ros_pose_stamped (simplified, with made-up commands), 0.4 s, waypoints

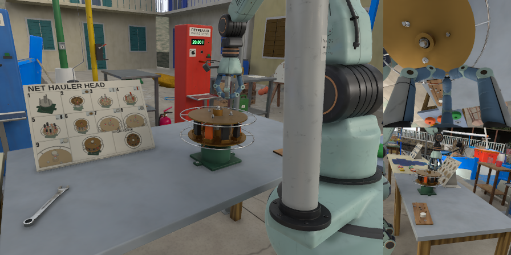R 399 -83 223, 0 -1 -100, 68 -73 0, 10, tips 0 -13 132, 11 6 132, -11 6 132. Base. Camera -271 539 403, 78 -54 -31, -56 -83 2
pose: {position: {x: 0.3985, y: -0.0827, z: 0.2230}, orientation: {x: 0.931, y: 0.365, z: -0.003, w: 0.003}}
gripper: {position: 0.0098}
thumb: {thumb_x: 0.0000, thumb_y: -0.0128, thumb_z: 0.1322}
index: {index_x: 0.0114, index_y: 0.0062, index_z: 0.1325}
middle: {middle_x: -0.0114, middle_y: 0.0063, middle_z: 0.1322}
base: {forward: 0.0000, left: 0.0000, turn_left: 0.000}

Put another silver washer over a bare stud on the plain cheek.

pose: {position: {x: 0.4186, y: -0.0213, z: 0.2128}, orientation: {x: 0.938, y: 0.348, z: 0.001, w: -0.001}}
gripper: {position: 0.0000}
thumb: {thumb_x: 0.0000, thumb_y: -0.0102, thumb_z: 0.1303}
index: {index_x: 0.0063, index_y: 0.0036, index_z: 0.1294}
middle: {middle_x: -0.0073, middle_y: 0.0035, middle_z: 0.1295}
